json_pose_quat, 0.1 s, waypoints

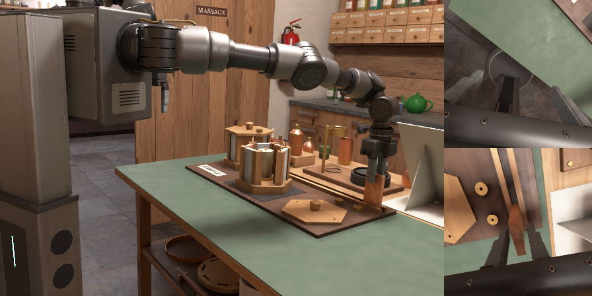R 538 -692 910, 0 0 -100, 91 -43 0, 30. L 317 -3 1075, 0 0 -100, 0 -100 0, 110. Base. Camera -670 -883 1252, 83 50 -23, 52 -85 3
{"right": {"position": [0.538, -0.692, 0.910], "rotation": [0.000, -0.844, -0.536, 0.002], "gripper": 0.030}, "left": {"position": [0.317, -0.003, 1.075], "rotation": [0.001, -1.000, -0.001, 0.000], "gripper": 0.110}, "base": [0.000, 0.000, 0.000]}

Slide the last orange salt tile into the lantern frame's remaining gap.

{"right": {"position": [0.538, -0.692, 0.899], "rotation": [-0.002, -0.844, -0.536, 0.000], "gripper": 0.000}, "left": {"position": [0.317, -0.002, 1.076]}}
